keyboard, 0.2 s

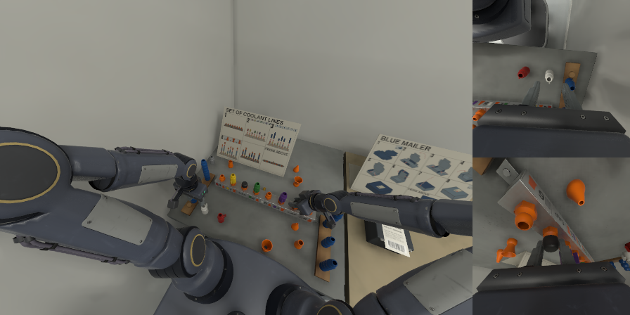R 262 666 316, -29 86 41, -81 1 -59, 30. L -161 590 287, 0 100 0, -91 0 40, 45. Base. Camera 742, 0 75 66, 100 0 0

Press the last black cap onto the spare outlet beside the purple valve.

R> r1 x30
